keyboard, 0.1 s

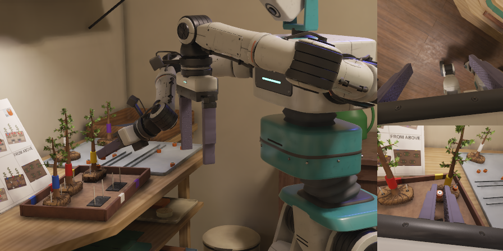R -262 452 1815, -73 50 47, 54 0 84, 15. L 12 328 1318, 0 100 0, -33 0 94, 128. Base. Camera 559, 0 20 98, 100 2 0

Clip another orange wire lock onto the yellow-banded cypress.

R> a12 f5 w6 x15
